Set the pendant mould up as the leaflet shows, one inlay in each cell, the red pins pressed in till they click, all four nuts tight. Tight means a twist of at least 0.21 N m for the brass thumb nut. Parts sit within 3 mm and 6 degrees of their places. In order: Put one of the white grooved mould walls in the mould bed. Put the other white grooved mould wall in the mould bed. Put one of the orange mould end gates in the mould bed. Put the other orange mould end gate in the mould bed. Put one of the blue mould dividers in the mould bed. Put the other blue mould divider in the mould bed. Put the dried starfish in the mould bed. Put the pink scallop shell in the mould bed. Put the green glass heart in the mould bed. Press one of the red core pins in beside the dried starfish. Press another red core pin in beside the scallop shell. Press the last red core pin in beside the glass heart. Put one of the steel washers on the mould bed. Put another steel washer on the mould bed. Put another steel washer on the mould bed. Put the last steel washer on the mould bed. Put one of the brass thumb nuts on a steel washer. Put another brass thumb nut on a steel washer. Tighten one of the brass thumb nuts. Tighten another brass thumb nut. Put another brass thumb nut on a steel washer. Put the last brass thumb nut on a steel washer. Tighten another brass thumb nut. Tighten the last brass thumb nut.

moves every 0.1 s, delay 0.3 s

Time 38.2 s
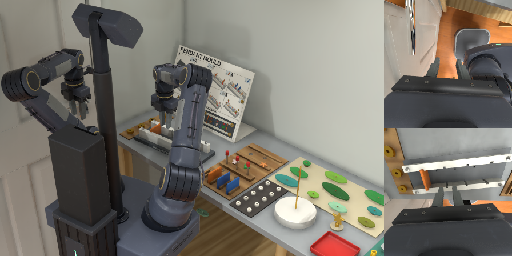C531 R475785718500600500577500436021e506694649 L393757695501600500579499438041e370686621

R539504449499503500500e522484459
R539504449500503500500e518486458
R538504450500502500500
R539505450499502500500
R537504452499503500500
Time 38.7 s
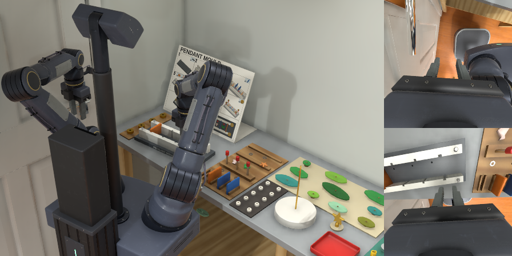C531 R496787692500600501574501433021e519685627 L393757695501600500579499438041e370686621

R535504455
R526503466500502499500
R517502478
R508500490
hold
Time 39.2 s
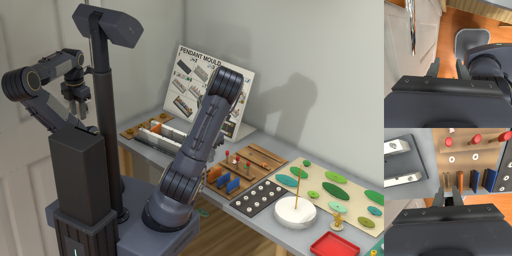C531 R516790667499600501571501430021e523680607 L393757695501600500579499438041e370686621

hold
hold
hold
hold
R499500501
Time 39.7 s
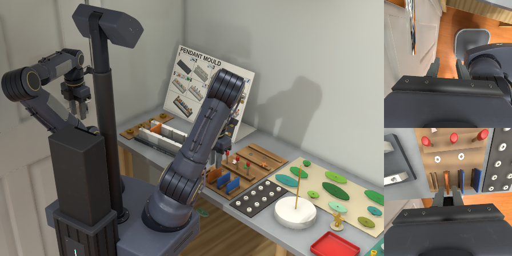C531 R519790664500600500571500429021e523680604 L393757695500600500579500438041e370686621

hold
hold
hold
R500503500
R500508500
R500513500
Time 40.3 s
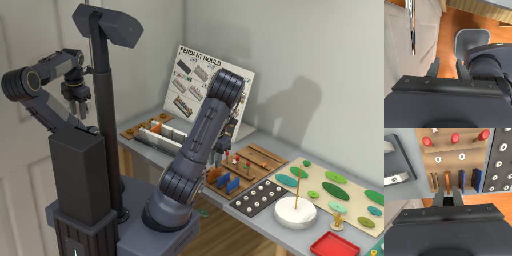C531 R519790664500600500571500429021e523680605 L393757695500600500579500438041e370686621

R501515499500499500500
R501515499
R500513499
R499509500500500500500
R500505500
